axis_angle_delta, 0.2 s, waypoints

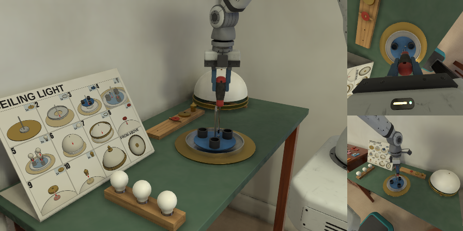R 527 -115 201, 0 -1 -100, -81 -58 0, 31. Base. Camera -10 744 497, 61 -70 -37, -76 -65 -1

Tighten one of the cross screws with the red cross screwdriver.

position: -0.1 -0.1 -0.9; gripper: 2.1
